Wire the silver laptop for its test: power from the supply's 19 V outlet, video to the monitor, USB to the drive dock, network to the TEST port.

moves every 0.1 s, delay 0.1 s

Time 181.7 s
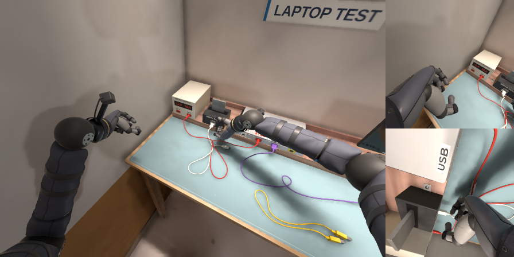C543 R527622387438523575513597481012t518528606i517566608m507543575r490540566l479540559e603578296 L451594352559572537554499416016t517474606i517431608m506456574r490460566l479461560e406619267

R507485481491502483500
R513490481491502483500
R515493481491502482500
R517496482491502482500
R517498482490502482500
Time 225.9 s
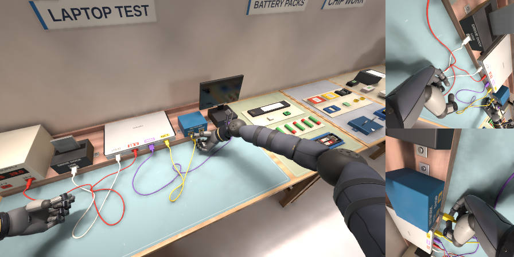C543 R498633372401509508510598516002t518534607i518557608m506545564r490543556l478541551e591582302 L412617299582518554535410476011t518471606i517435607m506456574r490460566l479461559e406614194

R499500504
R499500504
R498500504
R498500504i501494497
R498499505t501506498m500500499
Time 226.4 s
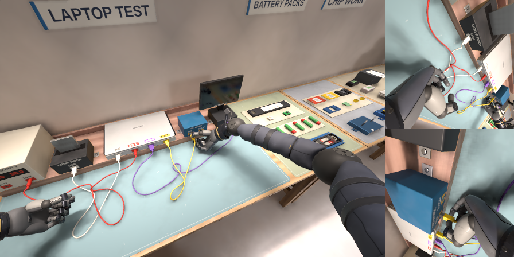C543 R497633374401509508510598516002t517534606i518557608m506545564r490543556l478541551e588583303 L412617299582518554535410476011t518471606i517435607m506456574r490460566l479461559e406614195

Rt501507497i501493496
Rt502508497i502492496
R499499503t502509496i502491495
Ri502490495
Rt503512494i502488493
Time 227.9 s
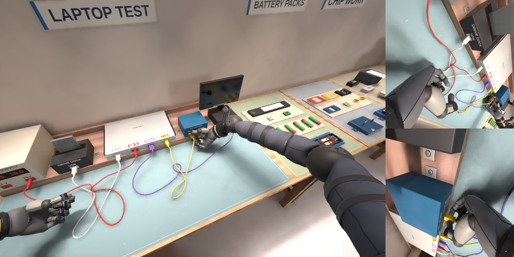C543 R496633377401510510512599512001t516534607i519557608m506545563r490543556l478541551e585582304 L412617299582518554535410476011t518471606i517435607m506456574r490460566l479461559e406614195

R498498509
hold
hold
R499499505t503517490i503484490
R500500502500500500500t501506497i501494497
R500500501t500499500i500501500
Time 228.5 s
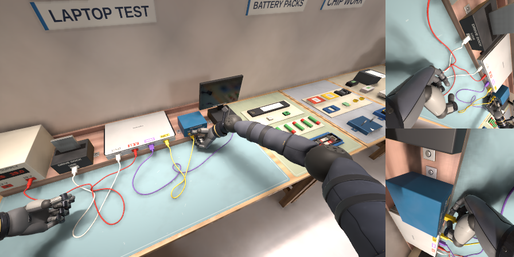C543 R496633377401510511512599512001t516534607i519557608m506545563r490543556l478541551e584582305 L412617299582518554535410476011t518471606i517435607m506456574r490460566l479461559e406614195

Rt500498500i500502500
Rt500496500i500504500
R500501500t500495500i499504500
R504500500t501492501i499509500m500499505r500498503l500500503
R509499500t501496500i499509500m500499506r500497504l500499503
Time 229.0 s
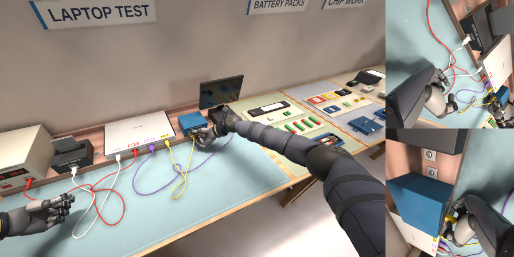C544 R496633377401510510512599512007t516530606i519560608m506545563r490543556l478541551e585582304 L412617299582518554535410476011t518471606i517435607m506456574r490460566l479461559e406614194

R515497501i499509500m500500506r500498506l501498506
R520494501m500500506
R521486497i499505500m500500505l500500503 L501500501
R517476490i499500500m500500504r500500502l500500502
R515469482i500498500r500500502
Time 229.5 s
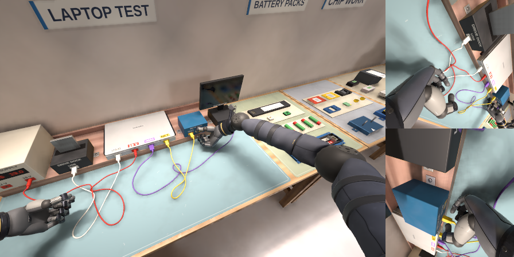C544 R503629376401511510512599511016t517526607i517570608m506544572r490540563l479540557e591580302 L412617298582518554535410476011t518471606i517435607m506456574r490460566l479461559e406614194

R514466476i500497500r500500502e532476488
R513464473r500500502l501500501
R512465472i500499500
R511469475
R509474479
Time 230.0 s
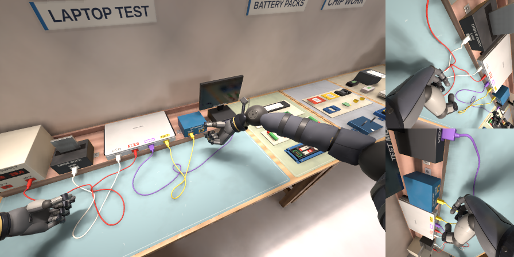C543 R511612364401511511512599512015t517526606i517568608m506544574r490540566l479539559e607568296 L412617299582518554535410476011t518471606i517435607m506456574r490460566l479461559e406614194

R506481484
R504487489
R502494494
R501498498
hold
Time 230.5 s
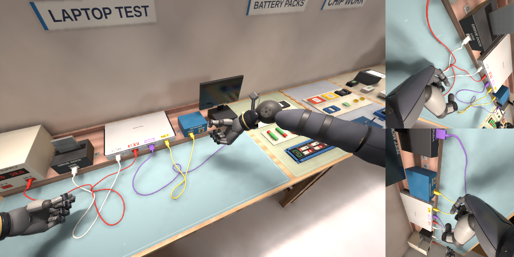C543 R514603357401511510512599512015t517526606i517568608m506544574r490540566l479539559e614563291 L412617299582518554535410476011t518471606i517435607m506456574r490460566l479461559e406614194

R500500501
R500499501
R500495500e500493500 L500495500e500496500
R500487500e500485500 L500487500e500488500
R500479500e500480500 L500479499e499480500
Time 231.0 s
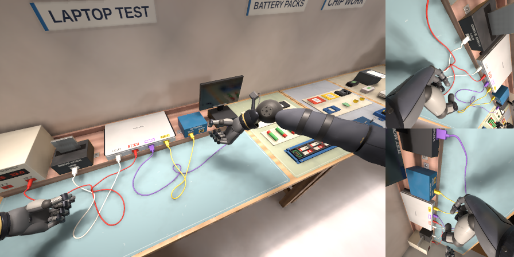C544 R514602357401510510512599512015t517526606i517568608m506544574r490540566l479539559e614564291 L412617299582518554535410476011t518471606i517435607m506456574r490460566l479461559e406614194

R500474499e500477500 L500474499e498478500
R500475499e501477500 L500475500e498478501
R500477500e500478500 L500477500e499479501
R500480501e500480500 L500480500e500480500
R500484500e500482500 L500484500e502481499
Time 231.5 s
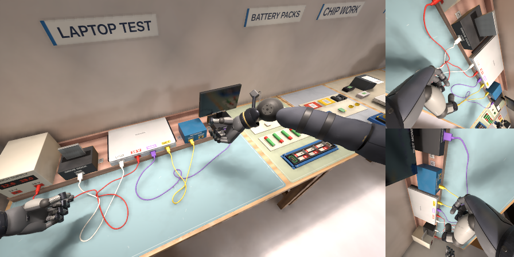C543 R514601357401510510512599512015t517526606i517568608m506544574r490540566l479539559e614563291 L412615299582518554536410476011t518471606i517435607m506456574r490460566l479461559e405615195

R500492500e500488500 L500492500e503486499
hold
R500501500
hold
L500499500
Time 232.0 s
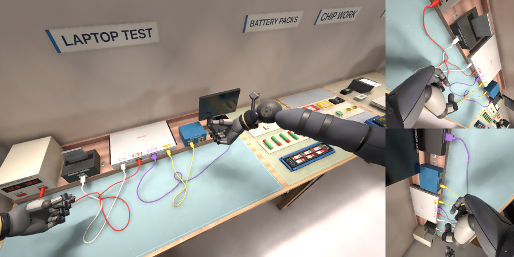C544 R514603357401511510512599511015t517526606i517568608m506544574r490540566l479539559e614563291 L412617299582518554535410476011t518471606i517435607m506456574r490460566l479461559e406614194

hold
Lt500501503i499498504
Lt500510512i498487514
Lt502526518i497472517
Lt499531514i499469511
Lt499529504i500476501
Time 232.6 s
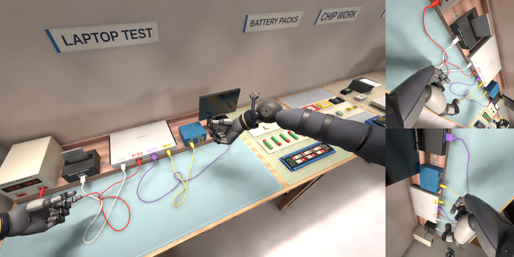C544 R514602357401510510512599512015t517526606i517568608m506544574r490540566l479539559e614563291 L412617299582518554535410476040t519489623i514412625m506456574r490460566l479461559e406614194

Lt497516499i501488498
Lt497509498
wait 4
Lt500499500i500502501
L498501502500499501500t500491502i500515502
L495503504500497503500t500486502i500517502
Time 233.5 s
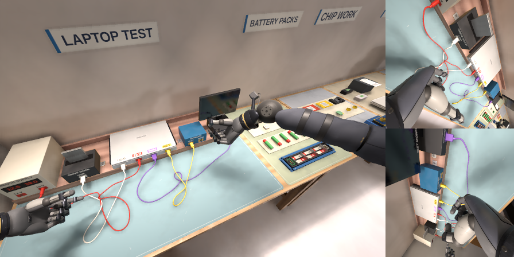C543 R514602357401510510512599512015t517526606i517568608m506544574r490540566l479539559e614563291 L412617299582518554536410476071t515512623i515396624m506456574r490460566l479461559e406614194

L492505507499496506500t500485501i500513500
L490506508498494508500t500489500i500509500
L489507510498493511500t500491500i500511500
L489507511497492513500t500489500i500511500
L489507510497491514500t500490500i500511500
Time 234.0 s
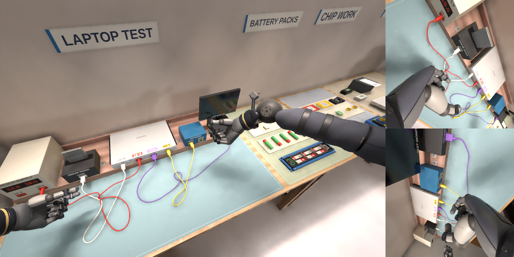C543 R514602357401510510512599512015t517526606i517568608m506544574r490540566l479539559e614563291 L406621303573531561550415482039t515492625i515419626m506456574r490460566l479461559e404614196

L490507509497490515500t500491500i500513500
L491506509497490515500t500491500i500511500
L492505509497491516500t500490500
L492505508496491516500t500490500
L493505508496491516500t501491498i501510497m500500499r500500499l500500499
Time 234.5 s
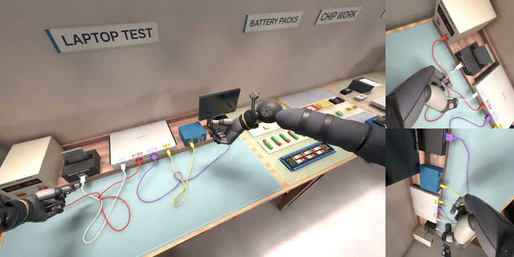C543 R514602357401510510512599512015t517526606i517568608m506544574r490540566l479539559e614563291 L400625308550552569574432497016t515477625i515435626m507456574r490460566l479461559e401614200

L493505508497491515500t500497500i499500500m499500500r500500501l501500500
L494505508497491515500t500499500r500500501
L494505507497491516500i499495501m500500501l500500501
L494505507497492516500
L494506507496492516500e495503519
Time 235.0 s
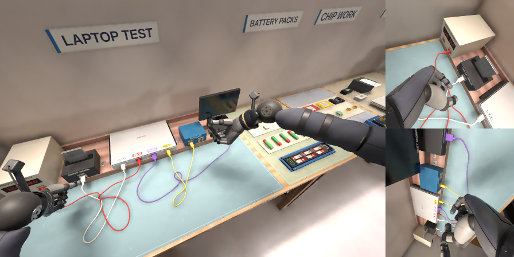C543 R514602357401510510512599512015t517526606i517568608m506544574r490540566l479539559e614563291 L396628313521567571589456514011t515472625i515436625m506456575r490460567l479461560e399616207

L494508507496491516500e495503521
L495509507497491516500
L496510507497492515500
L497511507497493513500r500500499
L497512506498494512500
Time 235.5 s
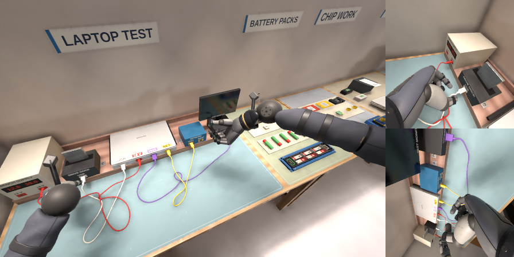C544 R514603357401511510512599512015t517526606i517568608m506544574r490540566l479539559e614563291 L392633316491573568594484530011t515471625i515435625m506456575r490460567l479461560e398619218

L497513505498495510500
L498512505498496508500e502504510
L499511504499497505500e501503507
L499509503500498504500
L500505501
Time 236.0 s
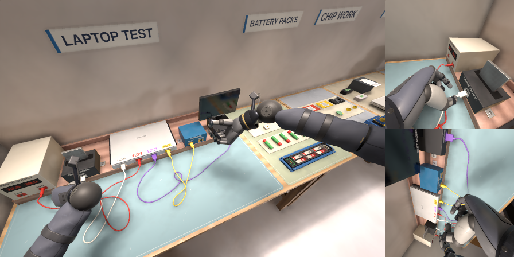C544 R514603357401510510512599512015t517526606i517568608m506544574r490540566l479539559e614563291 L390640319475572564593499538011t515471624i515435625m506456575r490460566l479461560e399622224

hold
hold
hold
L499504503500499500500
L498508506500498500500
L497511509500497499500
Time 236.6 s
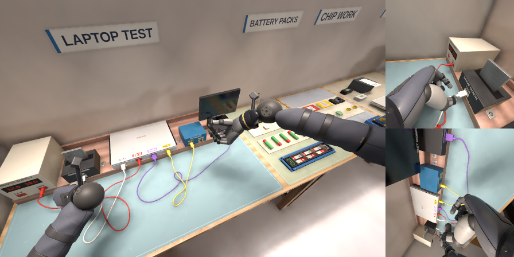C543 R514602357401510510512599512015t517526606i517568608m506544574r490540566l479539559e614563291 L390641319473572564592500539011t515471624i515435625m506456575r490460566l479461560e400622225

L496513510499497499500
L497514509499498500500
L499513505500499500500
L500509502
L500506500
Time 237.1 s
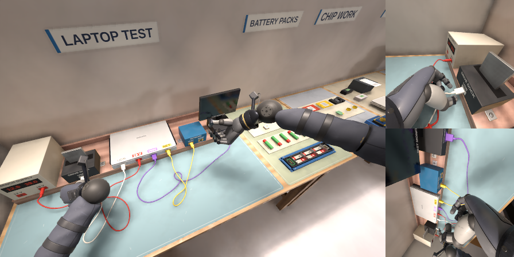C544 R514603357401510510512599512015t517526606i517568608m506544574r490540566l479539559e614563291 L389648324471572563591500542011t515471624i515435625m506456575r490460566l479461560e404625228

L499504500
Le497498501
L500500500
hold
Lt500495500i501504500
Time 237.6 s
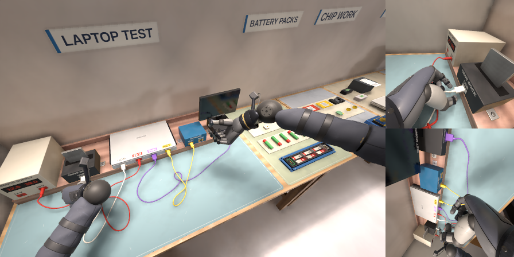C544 R514603357401510510512599512015t517526606i517568608m506544574r490540566l479539559e614563291 L388650324471572563591500542011t515471624i515435625m506456575r490460566l479461560e403625228

Li501505500
Lt500495500
Lt499495500i500505500
Lt499495500i500505500
Lt500495500i500505500
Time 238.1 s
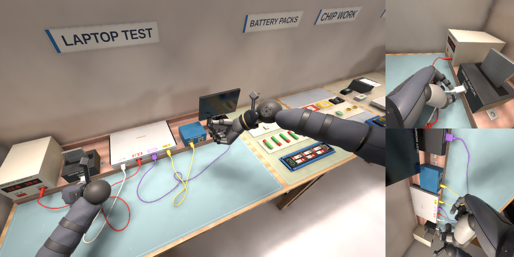C543 R514603357401510510512599512015t517526606i517568608m506544574r490540566l479539559e614563291 L388649324471572563591499542002t515466625i516441625m506456575r490460566l479461560e403625228

Lt500495500i500505500
Lt500499499i500502499
Lt501493498i501508498m500500499l500500499
Lt501488496i502512496m500500497r500500497l501500497
Lt501487496i502513496
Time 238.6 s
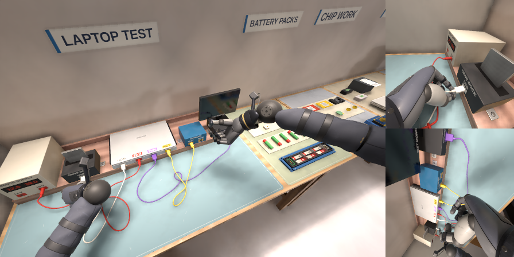C543 R514603357401510510512599512015t517526606i517568608m506544574r490540566l479539559e614563291 L388649324471572563591499542000t515462625i516445626m506456574r490460566l478461559e403625228

Lm500500497r500500497l501500497
Lt501487496m500500497r500500497l500500498
Li502513495m500500497r500500497l500500498
Lm500500497r500500497l500500498
Lm500500497r500500497l501499498
Lt501487495m500500497l500499498
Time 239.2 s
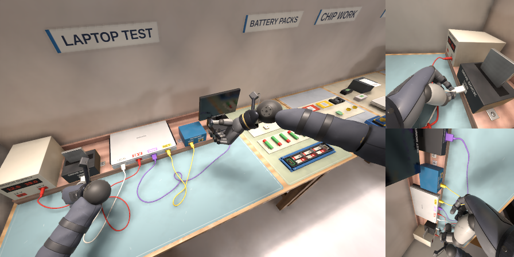C543 R514603357401510510512599512015t517526606i517568608m506544574r490540566l479539559e614563291 L388649324471572563591499542000t515461625i516445626m506456569r490460560l479461555e403625228

Lm500500497r500499498l500499498
hold
Lm500500497l500499498
L499499500m500499498r499499499
L498498501
L498498502
L499499504r500498499
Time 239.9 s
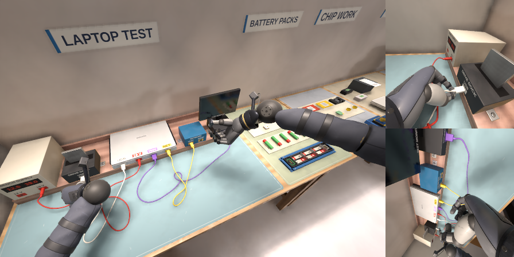C543 R514603357401510510512599512015t517526606i517568608m506544574r490540566l479539559e614563291 L388649324471572563591499542000t515461624i516445626m506455563r490459557l478459551e403625228

L499499506
L499499507
hold
hold
R500501501t500496500i500504500 L499500503500500500500t503489497
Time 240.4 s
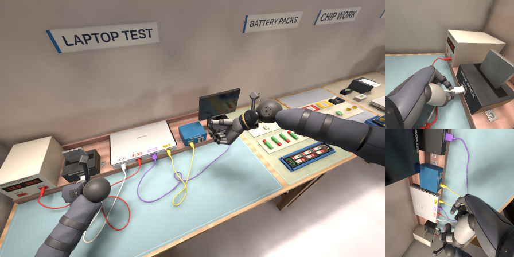C543 R514602357401510510512599512015t517526606i517568608m506544574r490540566l479539559e614563292 L388649325471573562590499543000t513460624i516444626m506455563r490457556l478458551e403625230

R501501499t498487502i498512502 L499500501t502501500i501502499m500500502r500501502l500501501
R502501497t498484510i498519514 Lt502523502i499479501m500503504r500501504l501502505
R502500496t499481516i499522517 L499500501t502537501i498465500m500501509r500502508l501503506
R502500494t500485514 Lt501536500i499462499r500501505l500501506
R503500491t501491507i500505503 L500500498t500521498i500479498m500499506l500500504
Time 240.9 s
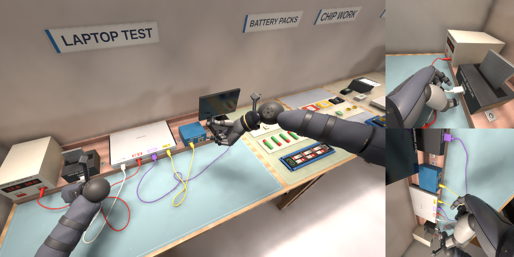C544 R515603355401510510512599512047t515506620i515593624m506544574r490540566l479539559e615563290 L388649325471573562590499543034t515487626i514418627m507457570r490459562l479461556e403625229

R504500490 L501496498i501493499r500500502
R504499489t501498500 L502491497
R504500489t500499500 L502484497i500501500r500500502l500500501
R504500489t499499500 L502479496e494497502
R505500489 L503472494r500501501e493496503
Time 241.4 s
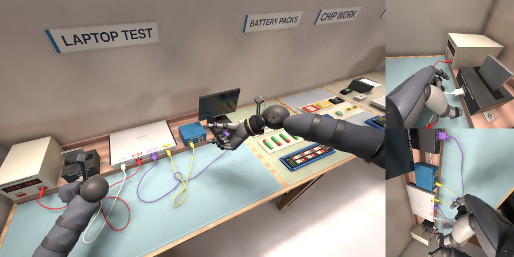C543 R517603349401510510512599512054t516499624i515594625m506544574r490540566l479539559e618562286 L388644323471573562590499543054t515500624i515406626m507456574r490459565l478461559e403625229

R504500489 L505466491e502501502
R504500490 L506461487e517509500
R504500491 L507460484e527515501
R504500492 L507463484e529515503
R503500494 L506468486e527512507
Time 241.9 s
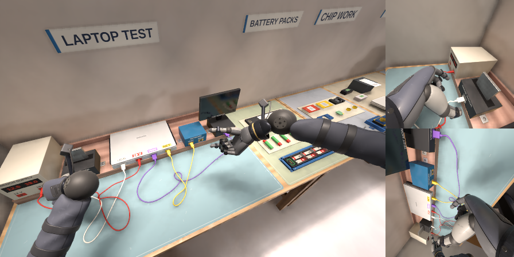C543 R519602344401510510512599512055t515499624i515594625m506544574r490540566l479539559e622561283 L391625317471573562590499543054t515500624i515406626m507456574r490460566l478461560e407627230

R501500496 L504476489e524509507
R500500498 L502484493e520507507
L501492497e511504504
hold
hold
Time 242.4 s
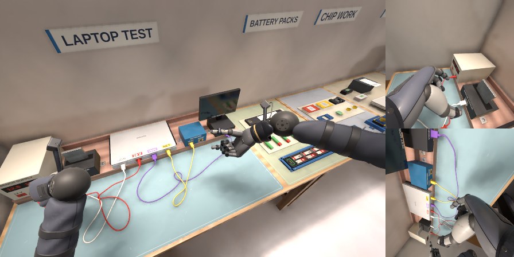C543 R519603343401510510512599512055t515499624i515594625m506544574r490540566l479539559e623561281 L393615313471573562590499543054t515500624i515406626m507456574r490460566l478461560e418632233

hold
hold
hold
hold
hold
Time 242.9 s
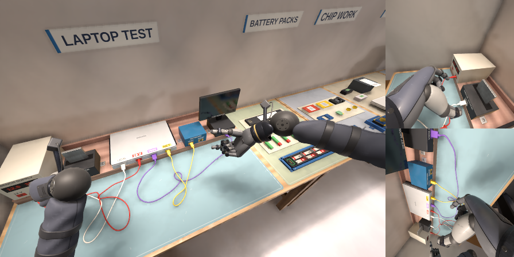C543 R520603343401510510512599512055t515499624i515594625m506544574r490540566l479539559e623561281 L393615313471573562590499543054t515500624i515406626m507456574r490460566l478461560e418632233

hold
hold
hold
hold
hold
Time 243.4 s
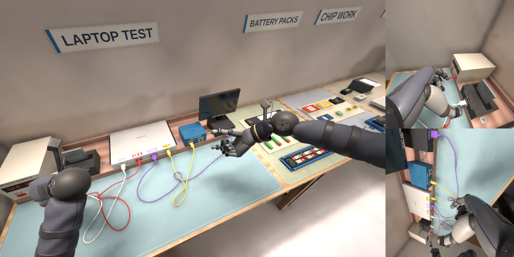C543 R520603343401510510512599512055t515499624i515594625m506544574r490540566l479539559e623561281 L393615313471573562590499543054t515500624i515406626m507456574r490460566l478461560e418632233

done
